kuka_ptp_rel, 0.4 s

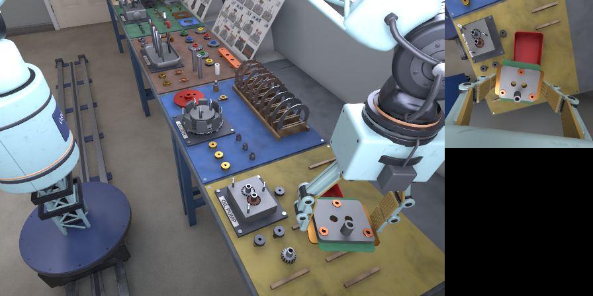R joints 50 57 62 0 62 -116, 666 -766 116, -1 1 -100, 91 -41 -2, 127. Torso joints 152. Camera 344 -944 584, 29 66 -69, 92 -40 0

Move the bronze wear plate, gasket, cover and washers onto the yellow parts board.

PTP_REL {A1 0.46, A2 5.76, A3 -11.99, A4 0.14, A5 6.42, A6 -16.30}
GRIP(117.4)
